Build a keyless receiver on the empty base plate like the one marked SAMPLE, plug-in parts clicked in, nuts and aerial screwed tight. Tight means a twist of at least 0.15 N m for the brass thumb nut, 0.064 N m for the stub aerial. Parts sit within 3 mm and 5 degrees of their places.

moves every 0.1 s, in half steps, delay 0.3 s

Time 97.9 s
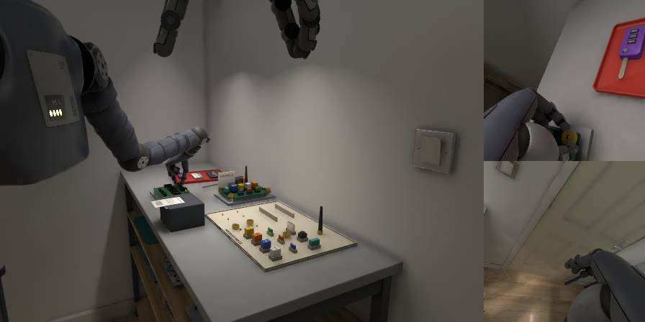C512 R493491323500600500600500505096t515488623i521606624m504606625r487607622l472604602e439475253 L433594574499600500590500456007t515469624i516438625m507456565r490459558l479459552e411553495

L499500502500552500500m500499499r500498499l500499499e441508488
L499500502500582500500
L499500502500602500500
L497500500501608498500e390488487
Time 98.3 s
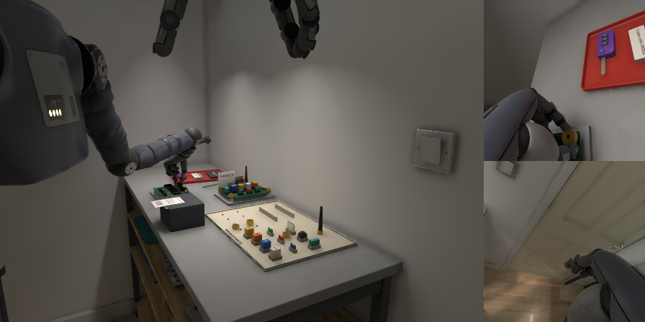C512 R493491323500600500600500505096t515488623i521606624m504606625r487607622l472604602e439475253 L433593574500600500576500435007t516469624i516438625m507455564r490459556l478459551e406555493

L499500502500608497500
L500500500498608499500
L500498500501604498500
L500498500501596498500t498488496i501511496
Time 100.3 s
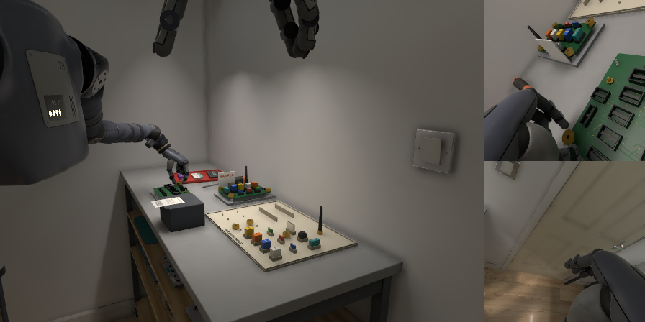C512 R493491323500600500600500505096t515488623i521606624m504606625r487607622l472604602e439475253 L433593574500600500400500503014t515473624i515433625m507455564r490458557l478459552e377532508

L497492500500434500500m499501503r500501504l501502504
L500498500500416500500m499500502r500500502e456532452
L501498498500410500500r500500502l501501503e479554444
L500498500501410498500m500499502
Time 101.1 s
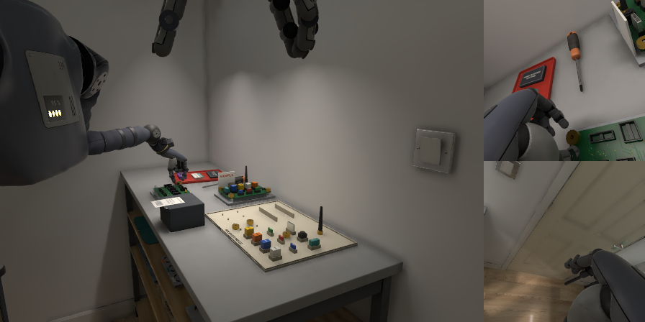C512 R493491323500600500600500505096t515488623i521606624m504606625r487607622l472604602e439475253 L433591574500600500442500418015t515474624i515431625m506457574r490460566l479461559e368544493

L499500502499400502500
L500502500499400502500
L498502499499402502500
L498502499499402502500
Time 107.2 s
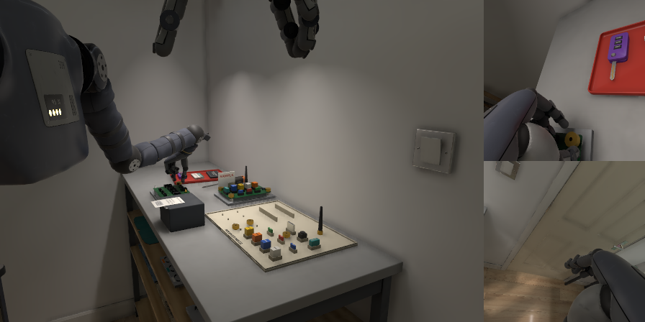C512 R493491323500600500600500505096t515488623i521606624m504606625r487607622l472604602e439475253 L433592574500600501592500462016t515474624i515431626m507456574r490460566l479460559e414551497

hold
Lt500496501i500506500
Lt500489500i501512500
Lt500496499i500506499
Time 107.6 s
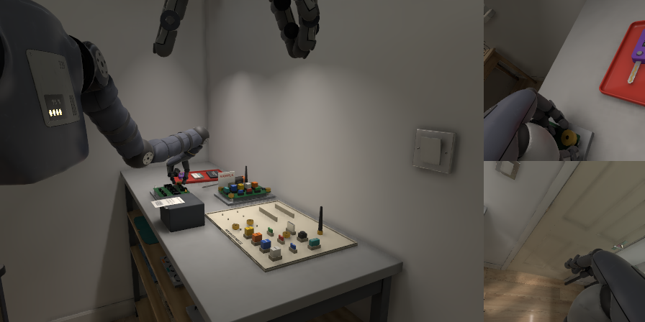C512 R493491323500600500600500505096t515488623i521606624m504606625r487607622l472604602e439475253 L433594574500600501597500475016t515474624i515431626m507456574r490460566l479460559e417549498

Lt501492497i501508497m500500497r500499498l500500498
Lt502487496i502512495r500500497
Lt501491498i501507498m500500497l501500497
L500500500500510500500t500495499i500503499m500500497r500500497
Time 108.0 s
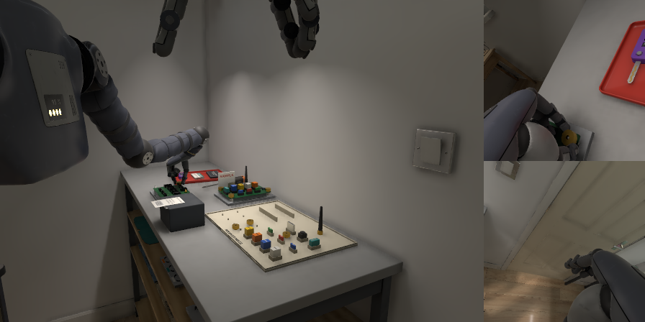C512 R493491323500600500600500505096t515488623i521606624m504606625r487607622l472604602e439475253 L433594574500600500597500475009t515471625i515437626m507456574r490460566l479460559e417549498

L500500500500548500500m500500497r500500497l501500498
L500500500500588500500t501495499m500500497l500500498e406534472
L498500499500604500500i501505499m500500497r500499498
L498498499500606500500t500494499i501506499m500500497l500499498
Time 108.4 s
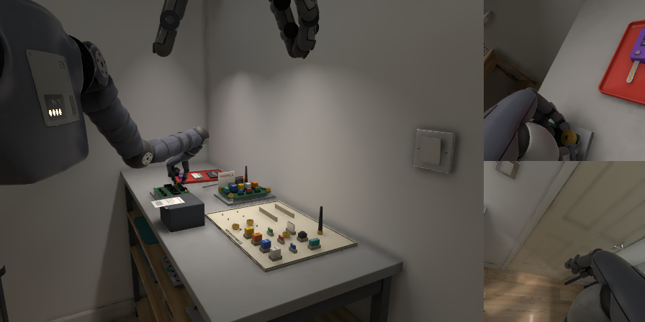C512 R493491323500600500600500505096t515488623i521606624m504606625r487607622l472604602e439475253 L433594574500600500596500472008t515470624i515438625m507456571r491460563l479460556e416550497

L498500499498606499500t499492498i501507498m500500497r499499498
L498500499498608499500t498491498i501508498m500500497r499499498l500499498e389480491
L497500500501608498500t498490497i501510497m500499498r499499498l500499498
L497498500501604498500t498490497i502511496m500499498r500499498
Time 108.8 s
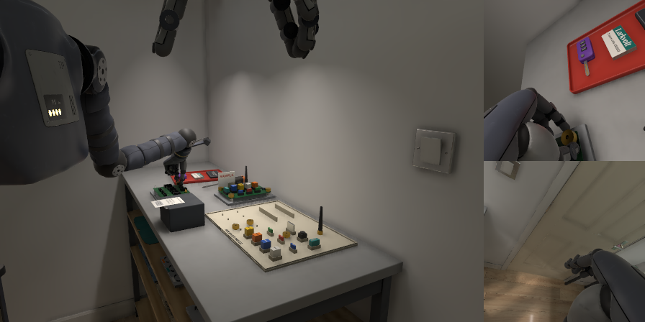C512 R493491323500600500600500505096t515488623i521606624m504606625r487607622l472604602e439475253 L433594574499600500544500410008t517470624i516438625m507456566r491459560l479460554e389555490

L497498500500598497500t498489497i502512496r500499498
L499500502498592499500
L499500502500588500500t499490497r500499499l500500499
L496498502500584497500
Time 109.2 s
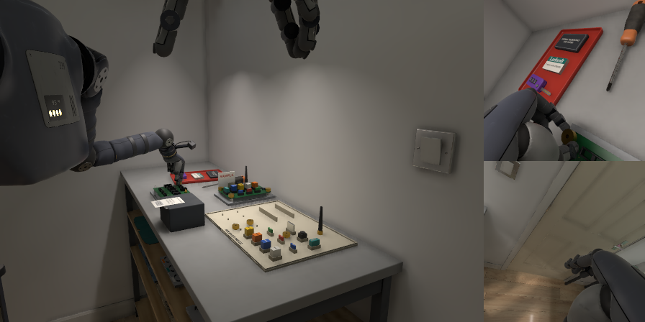C512 R493491323500600500600500505096t515488623i521606624m504606625r487607622l472604602e439475253 L433594574499600500466500406007t516468624i515438625m507455563r490458557l478459552e369545492

L496498502498582499500
L498500503500584500500
L499500502498586499500t499491498i502512497
L499496502500562497500t499496499i501505499
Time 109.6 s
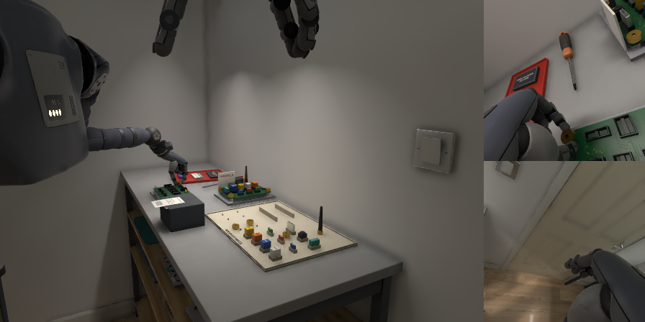C512 R493491323500600500600500505096t515488623i521606624m504606625r487607622l472604602e439475253 L433594574499600500420499440007t516468624i515438625m507455563r490457556l478459551e366536498

L500496503500526497500t500501500i500499500
L499490502498494499500t500501500i500498500
L499484502500474500500t500502500i500497500
L498486499500450500500t500503500i500497500
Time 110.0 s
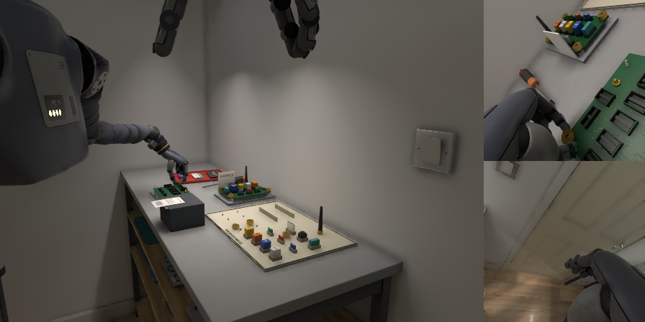C512 R493491323500600500600500505096t515488623i521606624m504606625r487607622l472604602e439475253 L433594574500600501400500495008t516469624i516437625m507455563r490457556l478459551e375532506

L501494498500428500500m500500502r500501501l500501501e461528458
L500498500500416500500t499503500m500501505r500500503l501502503e472538454
L500500500498414499500t499502500i500499500m499502507r500501504l501502505
L502500501498414499500m499501507r500502507e500536467
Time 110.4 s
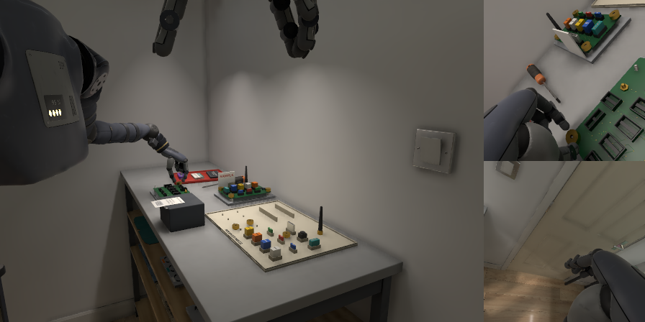C512 R493491323500600500600500505096t515488623i521606624m504606625r487607622l472604602e439475253 L433591574500600500403500475011t516471624i515434625m507455563r490457556l478459551e370533503

L502500501500410500500i500499500m500500505
L500500500500404500500t500501500m500499503r500501505l500499503
L500500500500402500500m500500502r500500502
L500502500499402502500m500500502r500500502l500500502
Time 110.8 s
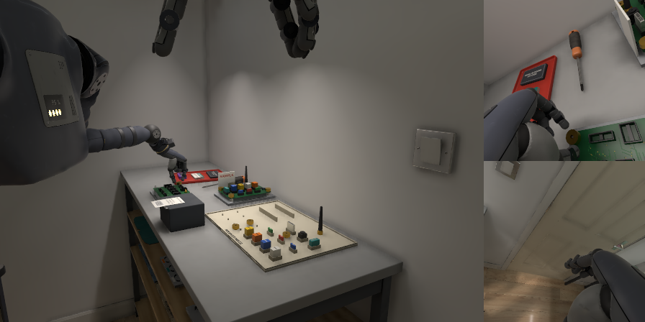C512 R493491323500600500600500505096t515488623i521606624m504606625r487607622l472604602e439475253 L433591574500600500437500422014t515474624i515432625m506457570r490459561l479461555e366541495

L500502500500402503500l500500501
L500502500499402502500
L500502500499404502500l500500501
L500502500499404502500e602494524
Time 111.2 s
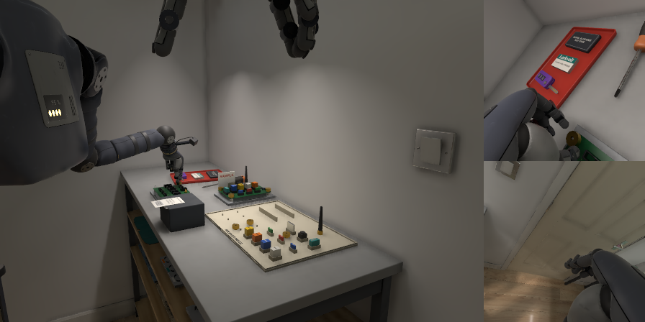C512 R493491323500600500600500505096t515488623i521606624m504606625r487607622l472604602e439475253 L433591574501600500514500401015t515474624i516432626m506457574r490460566l478460558e383553490

L500502500499402502500
L500502500497410500500
L500512497497434500500
L500516497499460502500
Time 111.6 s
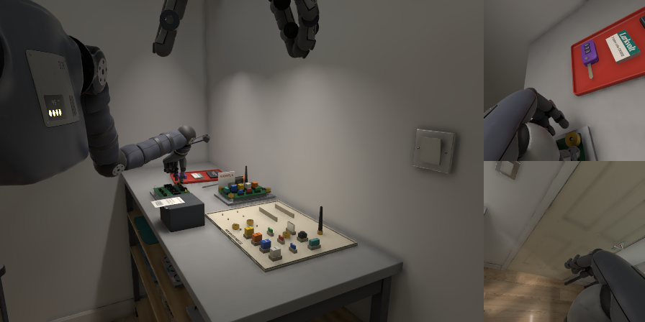C512 R493491323500600500600500505096t515488623i521606624m504606625r487607622l472604602e439475253 L433591574501600501570500429015t515475624i516432626m507456574r490460566l478460559e400554493

L498510499499482502500
hold
hold
L501500498500500500500t500495500i500506500
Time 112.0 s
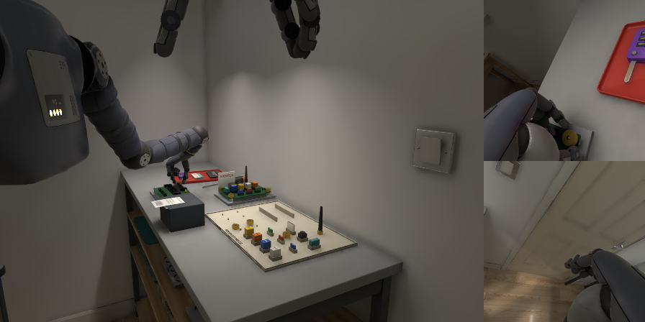C512 R493491323500600500600500505096t515488623i521606624m504606625r487607622l472604602e439475253 L433594574500600501597500474015t515475624i516432626m507456574r490460566l478460559e416549498

Lt500493500i500508500
Lt500495499i500505499m500500499r500500499
Lt500491497i501508497m500500497r500500497l501500498
Lt501488496i502511496
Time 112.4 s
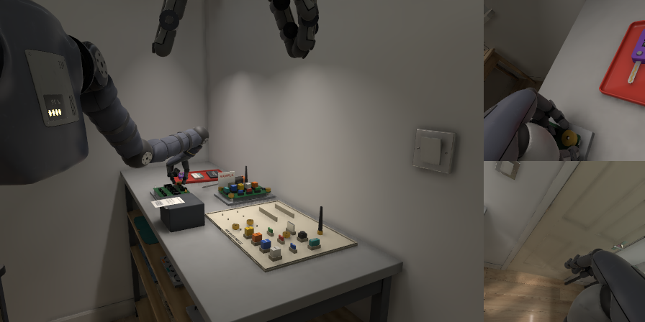C512 R493491323500600500600500505096t515488623i521606624m504606625r487607622l472604602e439475253 L433594574500600501597500475012t515472624i516434626m507456574r490460566l478460559e416549498

Lm500500497r500500497l501500497
Lm500500497r500500497
Lm500500497r500500497l501500498
Lt500492498i500508498m500500497r500500497l500500498
Lt500496499i500504499m500500497r500500497l500500498
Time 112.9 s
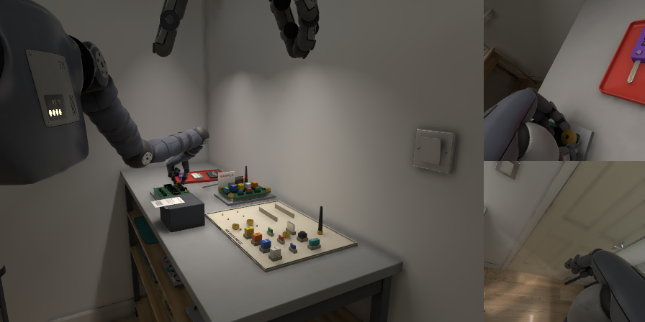C512 R493491323500600500600500505096t515488623i521606624m504606625r487607622l472604602e439475253 L433594574500600500597500475008t516469624i516437625m507456570r490460562l479460556e416549498

Li500503499m500500497r500499498l500500498
L500500500500504500500l500499499
L499500502500518500500i500504499r499498499l500499499
L497500500500530500500
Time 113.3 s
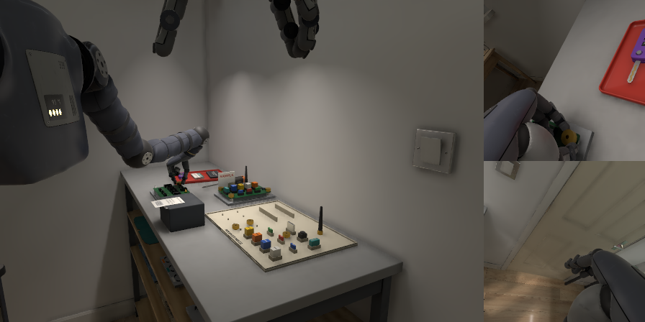C512 R493491323500600500600500505096t515488623i521606624m504606625r487607622l472604602e439475253 L433594574500600500597500475008t515470624i515437625m507456567r490460559l479460554e416549498

L498500499500534500500
L498500499500536500500t500494499i501504499
L498500499500536500500t500493499i501505499m500499500e458510493
L499500502498544499500t499492498i501506498m500499499r500499499l500499499
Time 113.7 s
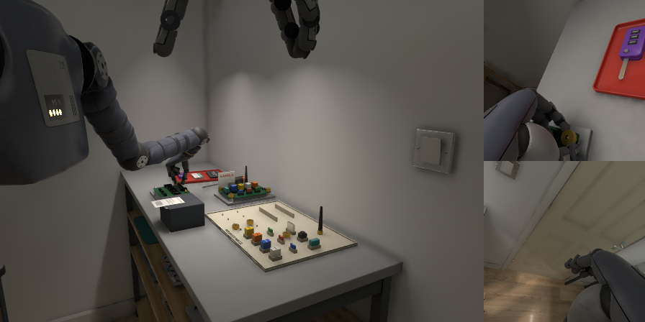C512 R493491323500600500600500505096t515488623i521606624m504606625r487607622l472604602e439475253 L433594574500600500590500457008t516470624i515437625m507456565r490458558l478459553e411552496

L499500502498570499500t499492498i501508498r500499498
L499500502500596500500t499490497i501509497m500500498l500499499
L497500500500606500500t500489497i502510497l500500499e389494484
L497500500501606498500
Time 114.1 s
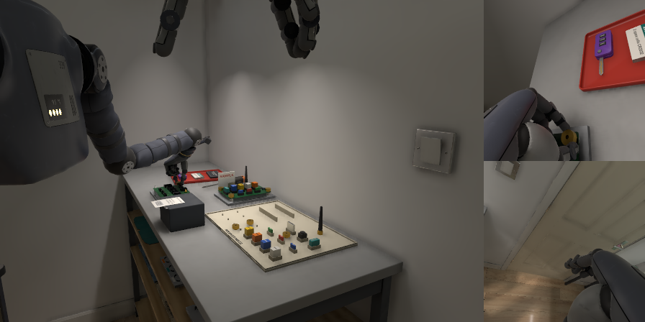C512 R493491323500600500600500505096t515488623i521606624m504606625r487607622l472604602e439475253 L433594574500600500567500426007t516469624i515438625m507455564r490457557l478458552e399554493

L499500502501606498500
L500500500501606498500t499489497m500499500
L500498500500598497500
L499498502498592499500
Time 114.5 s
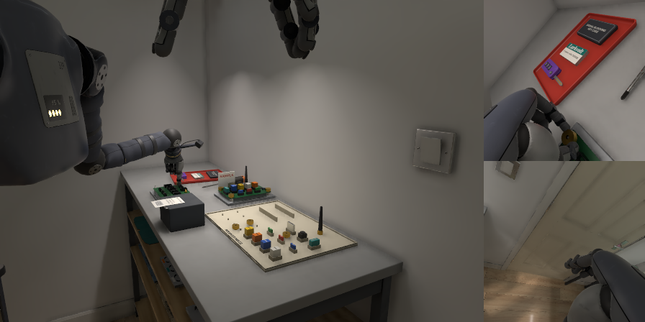C512 R493491323500600500600500505096t515488623i521606624m504606625r487607622l472604602e439475253 L433594574499600500493500400007t517469624i516439625m507456563r490457556l478458551e377551490

L499500502498588499500
L499500502500584497500
L499500502500582497500
L499500502501584498500
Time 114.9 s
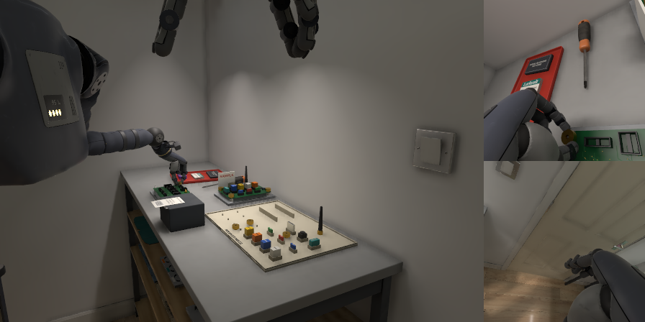C512 R493491323500600500600500505096t515488623i521606624m504606625r487607622l472604602e439475253 L433594574499600499429499430007t516469624i516438625m507455563r490457556l478458551e366538497

L500500503501586498500t499491498i501508498
L502498501498560499500t499496499i500504499
L502496501498524499500t500501500i500499500
Lt500502500i500498500
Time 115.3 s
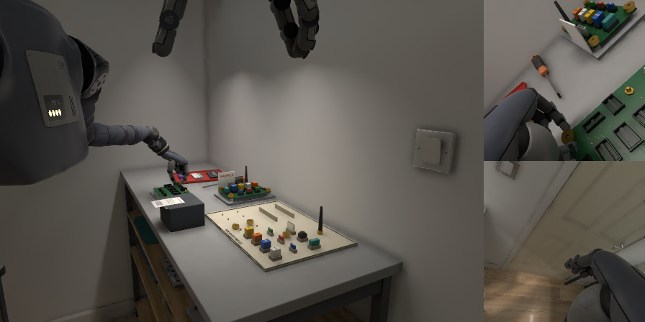C512 R493491323500600500600500505096t515488623i521606624m504606625r487607622l472604602e439475253 L433594574499600501401499486007t516469624i516438625m507455563r490457556l478458551e373533505

Lt499503500i500497500
L500498500t500502500
Lt500502500m500500501r500500501l500500501
Lt500502500i500498500m500501505r500501502l501502503
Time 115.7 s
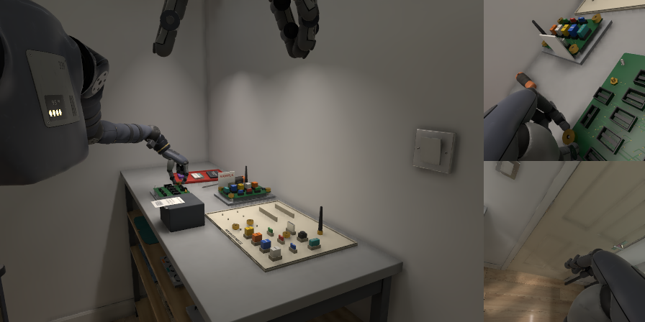C512 R493491323500600500600500505096t515488623i521606624m504606625r487607622l472604602e439475253 L433594574500600500400500496011t517471624i516436625m507455563r490457556l478458551e376532507

Lt499502500m500502507r500502506l500501503
L498494499500488500500i499498500m499502508r500501504l501502505
L497486500500470500500m499500506l500500503
L497488500500446500500m500500503r500500502l500500503
L498494499500422500500m500500502l500500502e463536452
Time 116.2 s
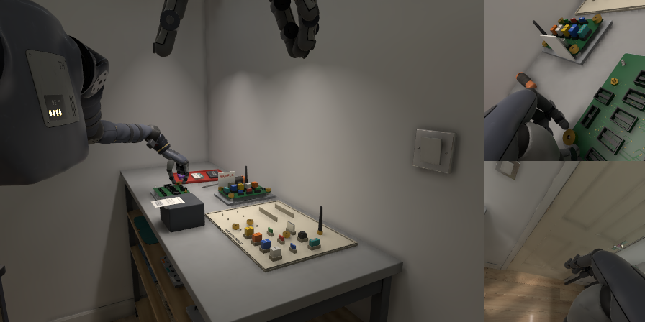C512 R493491323500600500600500505096t515488623i521606624m504606625r487607622l472604602e439475253 L433593574500600500400500495014t516474624i516433625m507456569r490459560l478460554e374532506

L498498499500410500500r500500502e483562440
L502498501500408500500r500500502l501500501
L502500501500408500500r500500502l501500501e512548461
L502502501500406500500m500499501r500500502
